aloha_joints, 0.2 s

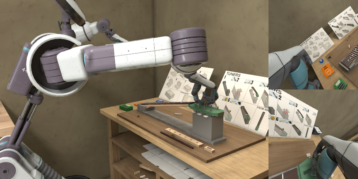R joints 129 41 -108 110 58 -87 107, 756 -160 168, 0 -1 -100, 83 -55 0, 0, tips 24 43 133, 27 73 136, 9 54 83. L joints 115 97 -67 121 85 -72 26, 562 518 352, 1 0 -100, -100 0 -1, 42, tips 22 -16 147, 21 -101 148, 9 -55 93. Torso joints 427. Base. Camera -19 -1274 566, 33 92 -23, 94 -35 -4
[2.003, 1.695, -1.176, 2.116, 1.479, -1.263, 0.455, 0.35, 0.022, -0.016, 0.147, 0.021, -0.101, 0.148, 0.009, -0.055, 0.093, 2.248, 0.709, -1.888, 1.928, 1.006, -1.520, 1.864, 0.00, 0.024, 0.043, 0.133, 0.027, 0.073, 0.136, 0.009, 0.054, 0.083, 0.427, 0.000, 0.000, 0.000]

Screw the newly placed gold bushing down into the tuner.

[2.004, 1.694, -1.175, 2.114, 1.479, -1.264, 0.454, 0.35, 0.021, -0.016, 0.147, 0.021, -0.101, 0.148, 0.009, -0.055, 0.092, 2.269, 0.816, -1.910, 1.969, 0.974, -1.213, 1.458, 0.03, 0.024, 0.040, 0.133, 0.026, 0.076, 0.136, 0.009, 0.054, 0.083, 0.426, 0.000, 0.000, 0.000]
